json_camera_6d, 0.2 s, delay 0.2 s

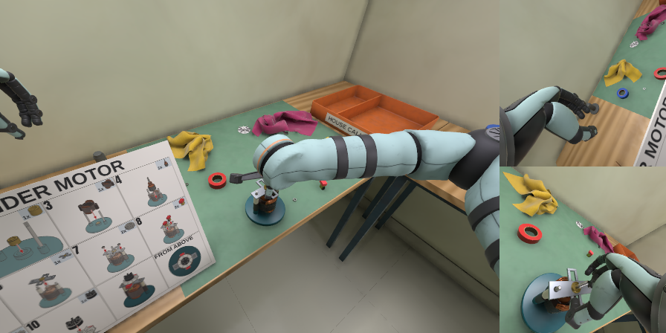R 47 49 538, -2 71 70, 12 -70 71, 30, tips 13 10 91, 13 69 92, 5 36 62. L -347 -63 320, -2 73 69, 22 67 -71, 23, tips 13 -22 104, 20 -57 105, 5 -57 106. Base. Camera 507, 2 -73 -69
{"right": {"position": [0.047, 0.049, 0.538], "rotation": [-0.993, -0.096, 0.073, 0.119, -0.696, 0.708], "gripper": 0.030, "thumb": [0.013, 0.010, 0.091], "index": [0.013, 0.069, 0.092], "middle": [0.005, 0.036, 0.062]}, "left": {"position": [-0.347, -0.063, 0.320], "rotation": [0.976, -0.135, 0.172, 0.218, 0.673, -0.707], "gripper": 0.023, "thumb": [0.013, -0.022, 0.104], "index": [0.020, -0.057, 0.105], "middle": [0.005, -0.057, 0.106]}, "base": [0.000, 0.000, 0.000]}

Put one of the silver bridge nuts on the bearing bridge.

{"right": {"position": [0.068, 0.025, 0.526], "rotation": [-1.000, -0.014, -0.013, 0.001, -0.703, 0.711], "gripper": 0.030, "thumb": [0.012, 0.010, 0.091], "index": [0.013, 0.069, 0.092], "middle": [0.005, 0.036, 0.062]}, "left": {"position": [-0.348, -0.063, 0.320], "rotation": [0.976, -0.136, 0.171, 0.218, 0.673, -0.707], "gripper": 0.023, "thumb": [0.013, -0.022, 0.104], "index": [0.020, -0.057, 0.105], "middle": [0.005, -0.057, 0.106]}, "base": [0.000, 0.000, 0.000]}
